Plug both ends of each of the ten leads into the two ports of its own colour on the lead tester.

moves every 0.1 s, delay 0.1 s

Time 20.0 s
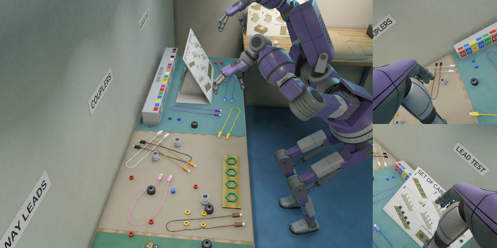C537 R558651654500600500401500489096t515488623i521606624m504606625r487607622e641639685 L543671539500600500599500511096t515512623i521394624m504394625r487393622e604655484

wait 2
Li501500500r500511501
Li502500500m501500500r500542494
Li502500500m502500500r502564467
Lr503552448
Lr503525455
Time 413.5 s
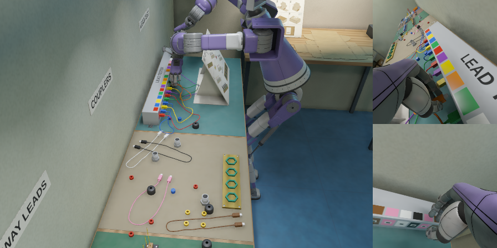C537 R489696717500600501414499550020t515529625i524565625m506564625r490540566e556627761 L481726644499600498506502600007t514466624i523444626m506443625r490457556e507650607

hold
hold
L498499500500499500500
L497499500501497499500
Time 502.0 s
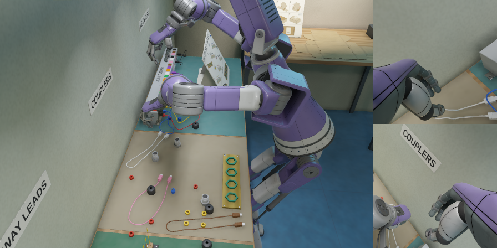C537 R473640541499600500404499471023t515528624i524566625m506566626r490540566e523615615 L462705523497600500599503485023t515472625i524435625m506434625r490460566e500628450

hold
hold
hold
hold
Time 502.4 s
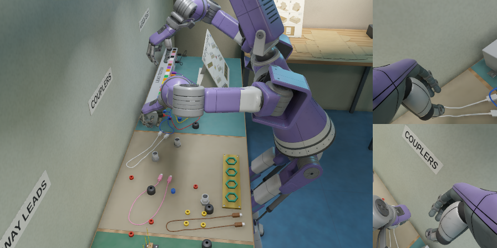C537 R473640540499600500405499470023t515528624i524566625m506566626r490540566e523615615 L462705522497600500599503485023t515472625i524435625m506434625r490460566e500628449

hold
L501506507500502500500
L502514517500505500500
L503526530500509500500
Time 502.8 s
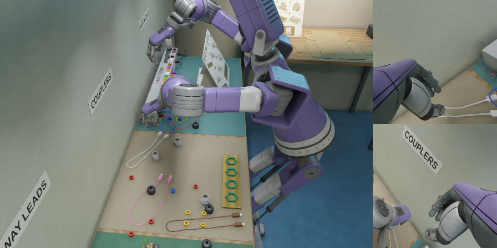C537 R473640540499600500405499470023t515528624i524566625m506566626r490540566e523615615 L462706524497600500598503483023t515472625i524435625m506434625r490460566e499630451

L503534538500512500500e488523532
L504540538500512500500e489526534
L503538530500510500500e493525526
L503531518501506500500e496522516
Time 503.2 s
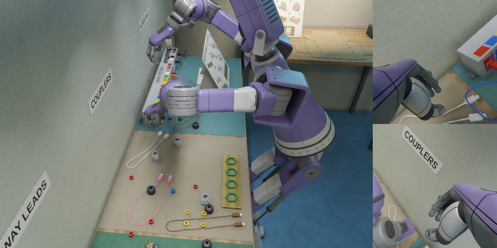C537 R473640540499600500404499470023t515528624i524566625m506566626r490540566e523615615 L464720538498600500595502468023t515472625i524435625m506434625r490460566e494640464

L501519507e499513506
L500510501
hold
L500501499
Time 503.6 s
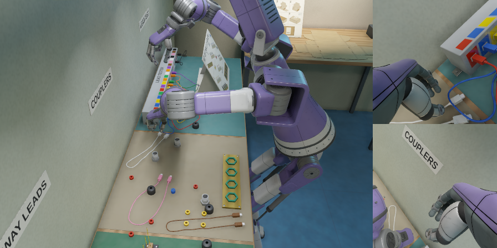C537 R473640540498600500405499470023t515528624i524566625m506566626r490540566e523615615 L464727541498600501594503465023t515472625i524435625m506434625r490460566e494643466

hold
hold
L500503500
L500507500499501499500
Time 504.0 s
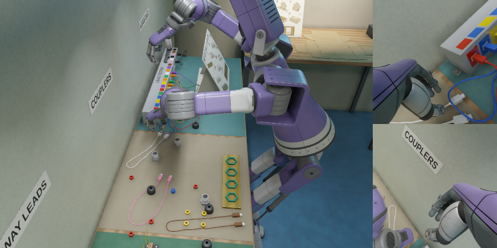C537 R473640540499600500405499470023t515528624i524566625m506566626r490540566e523615615 L464727541498600501594503465023t515472625i524435625m506434625r490460566e494643466

L500513500
L500516500499500499500
L500516500499500499500
L500514501
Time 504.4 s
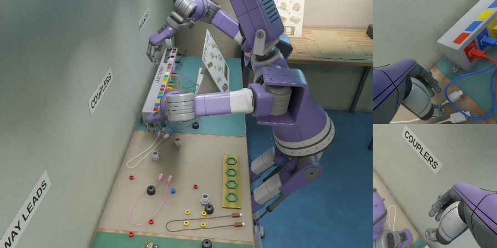C537 R473640540499600500405499470023t515528624i524566625m506566626r490540566e523615615 L464733541499600500593501464023t515472625i524435625m506434625r490460566e494647467

L501509504
L503506506
L503501508
L503500509
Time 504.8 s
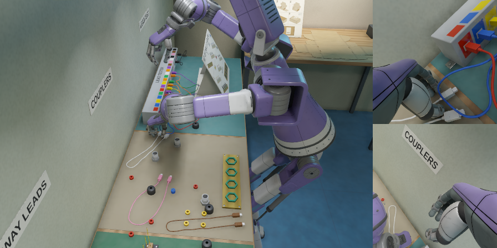C537 R473640540499600500405499470023t515528624i524566625m506566626r490540566e523615615 L465736543499600499593500464023t515472625i524435625m506434625r490460566e494650469

L503500509e499499509
L503501508e499499508
L502500506e499498507
L501499504e500500503
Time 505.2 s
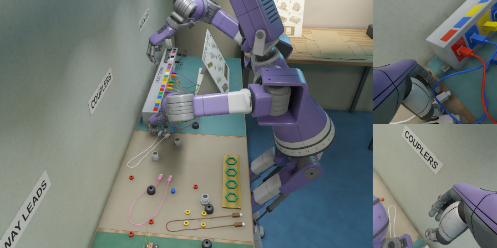C537 R473640540499600500404499470023t515528624i524566625m506566626r490540566e523615615 L466737546500600499593500464023t515472625i524435625m506434625r490460566e494650473

Le500500501
hold
L500501500
hold
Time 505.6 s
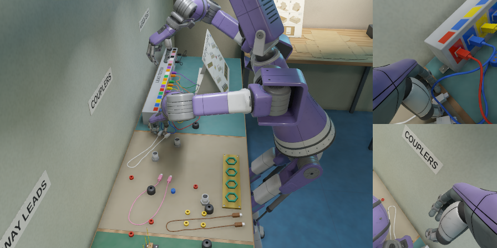C537 R473640540499600500405499470023t515528624i524566625m506566626r490540566e523615615 L466736547499600499593500464023t515472625i524435625m506434625r490460566e494650473

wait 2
Lt500494500i500504500m500505500
hold
Li500504500m500505500
Lt500495500i500504500m500505500
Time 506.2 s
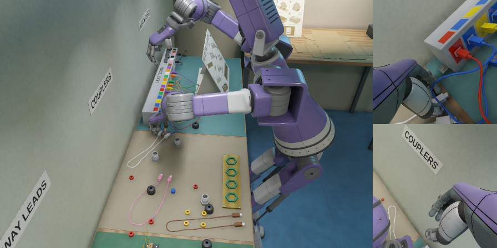C537 R473640540499600500405499470023t515528624i524566625m506566626r490540566e523615615 L466736547499600499593500464014t515468625i524438625m506438625r490460566e494650473

Lt500495500i500504500m500505500
Lt500497500i500504500m500505500
Lt500496499i499502500m500502499
Lt500489497i499505499m500506498r500500498
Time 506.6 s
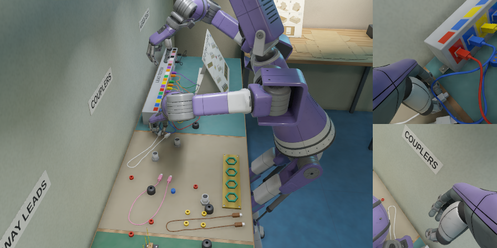C537 R473640540499600500405499470023t515528624i524566625m506566626r490540566e523615615 L466736547499600499593500464009t515466625i524441626m506441626r490459566e494650473

Lt501483494i498507497m500508496r500500497
Lt501482494i498508497m499509496
L500500498r500500497
L499499496r500500497
R500504500500497500500 L496498492
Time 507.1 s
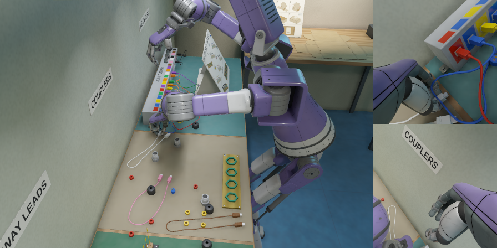C537 R473640540499600500405499470023t515528624i524566625m506566626r490540566e523615615 L466736546499600499593500464008t515465625i523441625m506442626r490459562e494650472

R500510500500492500500 L494496487r500500497
R500521500500483500500 L494491485
R500532499500474500500 L495483486
R500541500500468500500 L495473486r500499497e502478483
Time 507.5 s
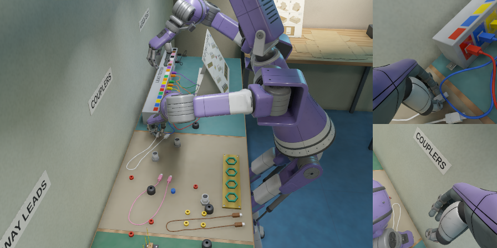C537 R473648540498600500414499450023t515528624i524566625m506566626r490540566e523622619 L464732541499600499593500464008t515465625i523441625m506442626r490459559e494647466

R500543500500466500500 L495465483e503471481
R500544500500464500500 L495459477e506468475
R499545500500464500500 L495455469501500500500r500499499e511466466
R499543499500464500500 L494450466501500501500
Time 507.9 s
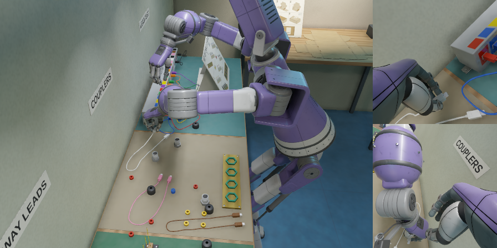C537 R473665540499600499448499415023t515528624i524566625m506566626r490540566e523637622 L462716532499600500593501464008t515465625i523441625m506442626r490458556e497634456

R500544499500465500500 L495451464
R500543499500465500500 L497458470500500501500
R500544500500464500500e490526485 L497468477e516480476
R499543500500464500500e489522481 L498482487e510487488
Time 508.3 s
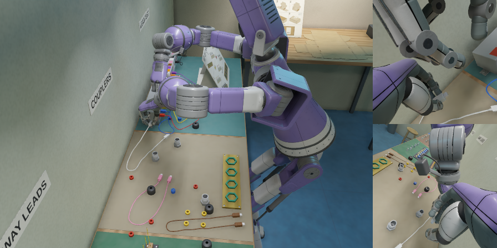C537 R473683539500600499495499400023t515528624i524566625m506566626r490540566e519649618 L460699519497600501593503464008t515465625i523441625m506442626r490458556e504624442

R499544500500464501500 L498492494
R500544500500465501500
R500544499500464501500
R500543499500465500500
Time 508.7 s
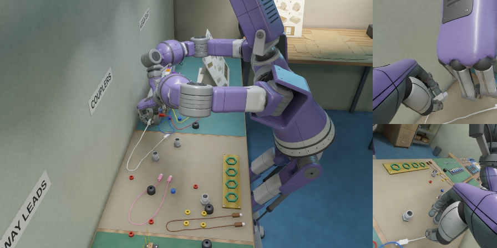C537 R473701539500600498544498410023t515528624i524566625m506566626r490540566e514659608 L460697518497600501593503464008t515465625i523441625m506442626r490458556e505622441

R500543499501465500500
R499543500501467501500e489511464
R499544500500471501500e491511465
R500538500500480501500
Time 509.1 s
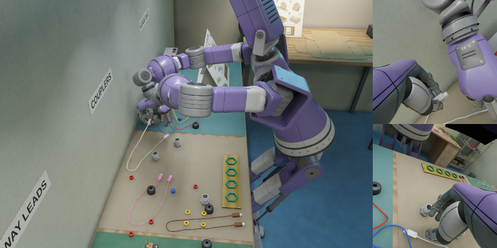C537 R473719539501600498579498439023t515528624i524566625m506566626r490540566e509664593 L460697518497600501593503464008t515465625i523441625m506442626r490458556e505622441

R500527499500490501500
R500514500
hold
hold
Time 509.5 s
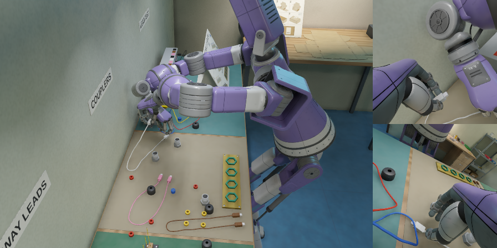C537 R473727539501600498585498447023t515528624i524566625m506566626r490540566e509667589 L460697518497600501593503464008t515465625i523441625m506442626r490458556e505622441

hold
R499500500
hold
R500502500
R500504500501501500500
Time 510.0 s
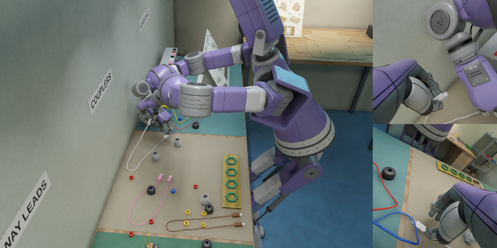C537 R473727539500600498584499446023t515528624i524566625m506566626r490540566e509667589 L460697518497600501593503464008t515465625i523441625m506442626r490458556e505622441

R500509500501503500500
R500514500501505500500
R501517500501505500500
R500515500
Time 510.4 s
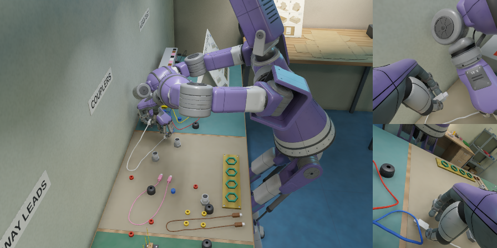C537 R473732539500600500581499442023t515528624i524566625m506566626r490540566e510670588 L460697518497600501593503464008t515465625i523441625m506442626r490458556e505622441

R501512501
R502509503
R503505505
R503502504
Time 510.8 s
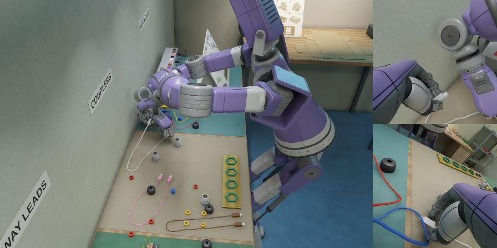C537 R474736540500600500581500441023t515528624i524566625m506566626r490540566e511672589 L460697518497600501593503464008t515465625i523441625m506442626r490458556e505622441

R502500502
hold
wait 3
R500500501
hold
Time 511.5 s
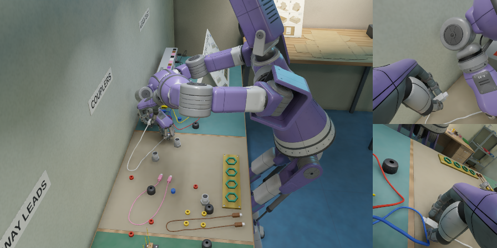C537 R474736541500600500581500441023t515528624i524566625m506566626r490540566e511672590 L460697518497600501593503464008t515465625i523441625m506442626r490458556e505622441

R500500501
hold
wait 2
R499500499500502500500
R499500498
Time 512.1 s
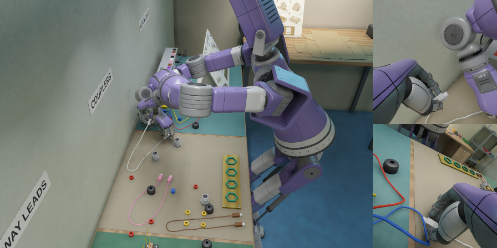C537 R474736541500600500581500441023t515528624i524566625m506566626r490540566e511672590 L460697518497600501593503464008t515465625i523441625m506442626r490458556e505622441

R499500498500502500500
hold
hold
hold
Rt500505500i500495500m500495500
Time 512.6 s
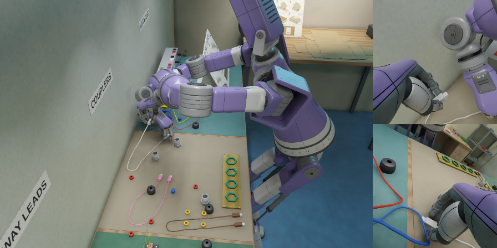C537 R474736541500600500580500439023t515528624i524566625m506566626r490540566e511672590 L460697518497600501593503464008t515465625i523441625m506442626r490458556e505622441

hold
Ri500495500m500494500
Rt500504500i499495500m500494500
Rt500504500i500495500m500494500
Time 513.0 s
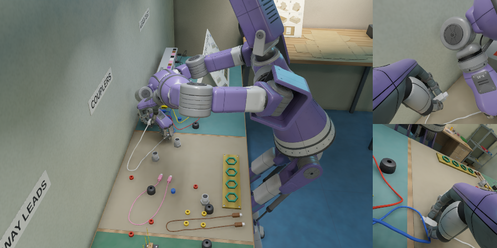C537 R474736541500600500580500439012t515533624i524560625m506559626r490540566e511672590 L460697518497600501593503464008t515465625i523441625m506442626r490458556e505622441

Rt500502500i500495500m500499499
Rt500504499i500497499m500497498
Rt501510497i499495498m499494497r500500498
Rt501516495i498493497m499491497r500500497
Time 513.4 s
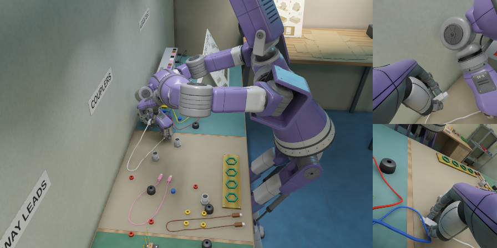C537 R474736541500600500580500439009t515533625i524558626m506558625r490540565e511672590 L460697518497600501593503464008t515465625i523441625m506442626r490458556e505622441

Rt501516495i498492497m499491497
R500500498r500500497 L499499495
R500499496r500500497 L497497486
R500495492 L494493472
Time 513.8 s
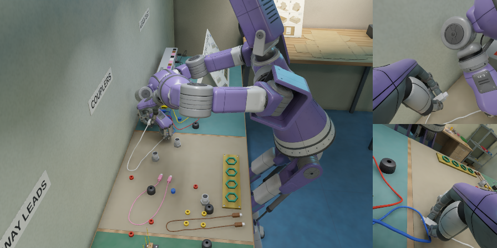C537 R474736540500600500580500439008t515534625i524557625m506557626r490540561e511672589 L459697516497600501593503464008t515465625i523441625m506442626r490458556e506622439

R500489488r500500497 L491490456e523497466
R500481486 L489487446e529504459
R499473488500502500500e495485501 L488486442e531510459
R494465490500509500500r500501498 L487486440e531511464
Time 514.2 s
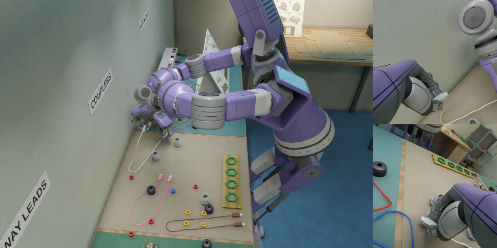C537 R474729535500600500579500439008t515534625i524557625m506557626r490540559e510669588 L455692495497600501593503464008t515465625i523441625m506442626r490458556e517624423

R487459491500520500500 L487486442e530512469
R482455489500528500500 L492484449500495500500e528511474
R480455489499532500500r500501499 L500478463500488500500e521505483
R479454488499534500500 L511474489499480500500
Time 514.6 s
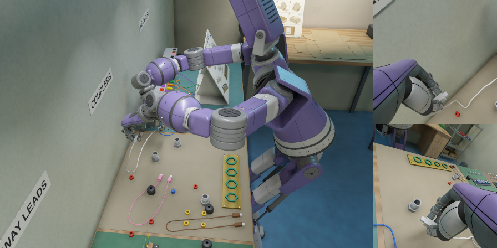C537 R467712531500600500554500416008t515534625i524557625m506557626r490542557e509661593 L452685475497600501596503471008t515465625i523441625m506442626r490458556e528628413

R478454489499535500500 L522475521499475500500
R480456492499534500500 L528479543499472500500
R482457497499535500500 L529480551500472500500e468467541
R489459506499535501500 L525483546500476500500e470468544
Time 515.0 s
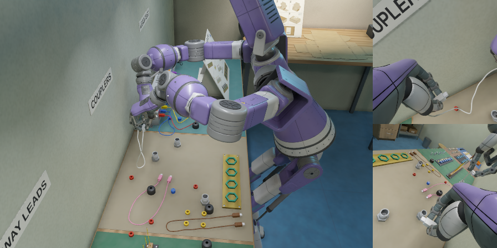C537 R459693527500600500507500400008t515534625i524557625m506557626r490542556e509653599 L462675487497600500600503508008t515465625i523441625m506442626r490458556e521619421

R498464519499534501500 L519489533499483500500e478477536
R507471533499532500500 L511494519500490500500e488486523
R516477545499529500500 L505497509e495493511
R522484552500526499500e538486553 L501499502500499499500
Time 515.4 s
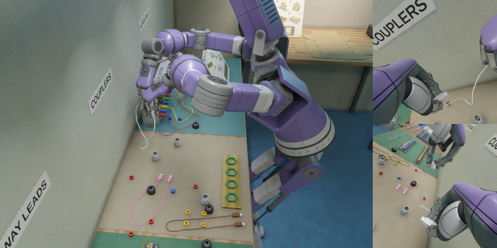C537 R461680539498600499463498407008t515534625i524557625m506557626r490542556e518645616 L467672497497600500597503525008t515465625i523441625m506442626r490458556e515612432

R524485555500524499500e542487549
R524485555500524499500e544488543 L500500500
R524486553500523499500
R520488545500520499500
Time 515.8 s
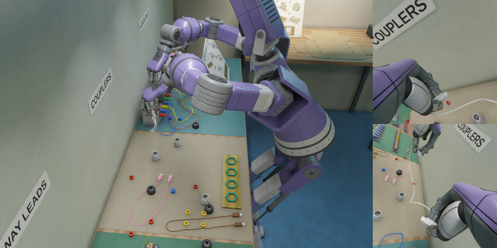C537 R471674562498600499433498426008t515534625i524557625m506557626r490542556e536641635 L467672497497600499597503525008t515465625i523441625m506442626r490458556e515612432

R514492533500514500500
R508495519500508500500
R503498509
hold
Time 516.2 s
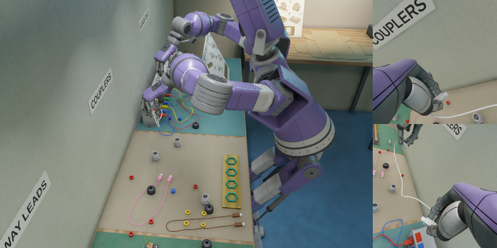C537 R475672572498600499423498436008t515534625i524557625m506557626r490542556e545640640 L467672497498600499597503525008t515465625i523441625m506442626r490458556e515612432

R500500500501500499500
R500500499
hold
hold
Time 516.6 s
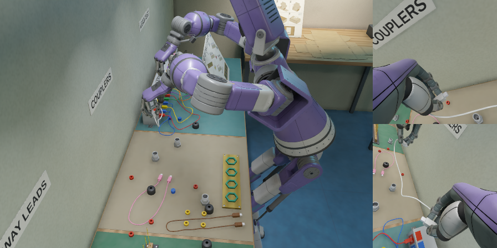C537 R475672572499600500423499436008t515534625i524557625m506557626r490542556e544640640 L467672497498600499597503525008t515465625i523441625m506442626r490458556e515612432

hold
hold
hold
L500500501
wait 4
B500498500
B500495500
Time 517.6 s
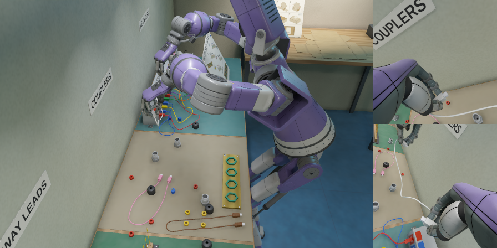C537 R475672572499600500423499436008t515534625i524557625m506557626r490542556e544640640 L467672497498600499597503525008t515465625i523441625m506442626r490458556e515612432

B500492500
B500490500
B500487500
B500485500
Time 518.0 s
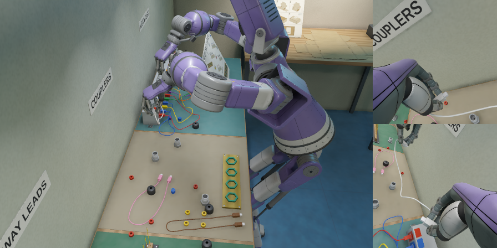C537 R475672576499600500423499436008t515534625i524557625m506557626r490542556e544640644 L467672501498600499597503525008t515465625i523441625m506442626r490458556e515612436

B500483500
B500481500
B500478500
B500476500
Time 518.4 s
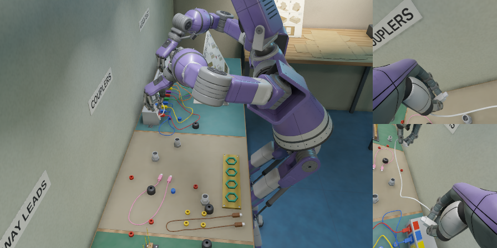C537 R476672583499600500423499436008t515534625i524557625m506557626r490542556e545640652 L468672509498600499597503525008t515465625i523441625m506442626r490458556e516612444

B500474500
B500472500
B500470500
B500468499
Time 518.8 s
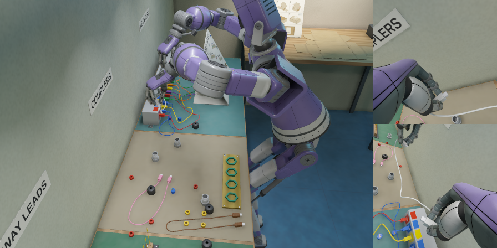C537 R477672595499600500423499436008t515534625i524557625m506557626r490542556e546640663 L469672520498600499597503525008t515465625i523441625m506442626r490458556e517612455

B500466499
B500464500
B500463500
B500463500
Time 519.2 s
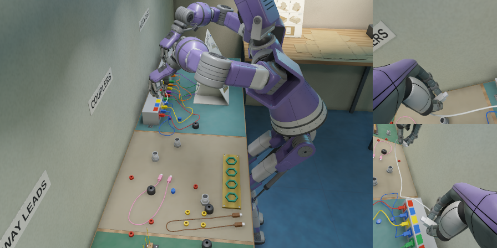C537 R479672609499600500423499436008t515534625i524557625m506557626r490542556e548640677 L471672535498600499597503525008t515465625i523441625m506442626r490458556e519612470

B500461500
B500460500
B500459500
B500459500
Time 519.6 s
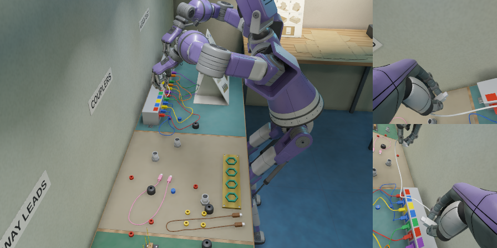C537 R481672626499600500423499436008t515534625i524557625m506557626r490542556e550640694 L473672551498600499597503525008t515465625i523441625m506442626r490458556e520612486

B500458500
B500458499
B500457499
B500457500
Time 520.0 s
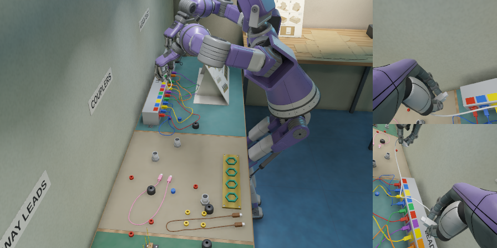C537 R482672643499600500423499436008t515534625i524557625m506557626r490542556e552640711 L474672568498600499597503525008t515465625i523441625m506442626r490458556e522612503

B500458500
B500458500
B500458500
B500459500
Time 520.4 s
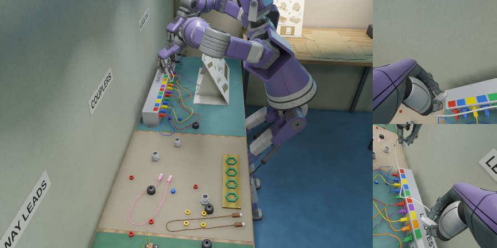C537 R484672660499600500423499436008t515534625i524557625m506557626r490542556e554640728 L476672586498600499597503525008t515465625i523441625m506442626r490458556e524612521

B500459500
B500460500
B500462500
B500462500
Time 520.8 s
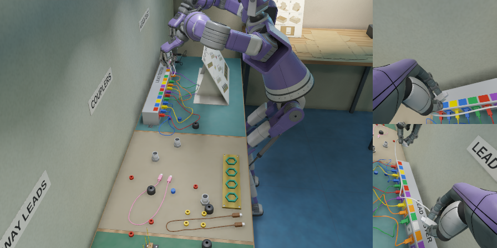C537 R486672677499600500423499436008t515534625i524557625m506557626r490542556e555640745 L478672602498600499597503525008t515465625i523441625m506442626r490458556e526612537

B500463500
B500464500
B500467499
R500500499 B500468499
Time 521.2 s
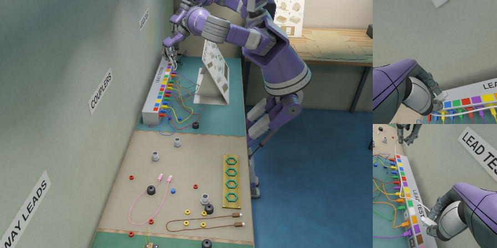C537 R488672692499600500423499436008t515534625i524557625m506557626r490542556e557640759 L480672617498600499597503525008t515465625i523441625m506442626r490458556e527612552

B500470500
B500472500
B500473500
B500475500
